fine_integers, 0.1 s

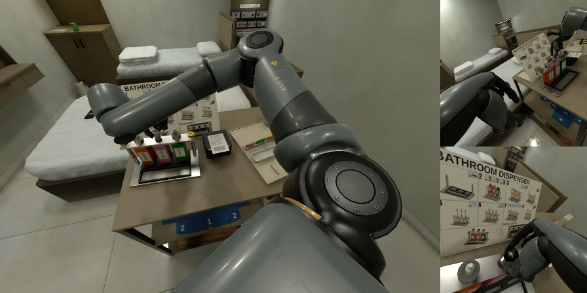R 589 -113 190, 16 7 -98, 34 -94 -1, 15, tips 17 25 123, 25 68 124, 6 45 64, -14 43 57. L 617 355 304, -16 -30 -94, -68 72 -12, 12, tips 17 -26 124, 25 -67 125, 6 -44 75, -13 -40 66. Base. Head -38 48. Camera 113 -49 566, 53 -41 -74, -62 -79 0
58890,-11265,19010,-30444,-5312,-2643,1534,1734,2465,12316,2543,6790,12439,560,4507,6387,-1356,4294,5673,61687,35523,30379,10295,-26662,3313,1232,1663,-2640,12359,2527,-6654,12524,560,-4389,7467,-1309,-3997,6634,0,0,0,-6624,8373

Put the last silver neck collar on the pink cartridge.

58886,-11280,18042,-30436,-5314,-2653,27,2194,4916,11544,2341,4423,11581,560,4457,6450,-1348,4303,5676,61658,35535,30397,10296,-26664,3315,1233,1739,-2628,12356,2558,-6572,12522,560,-4342,7486,-1324,-4004,6606,-13,0,1,-6618,8373
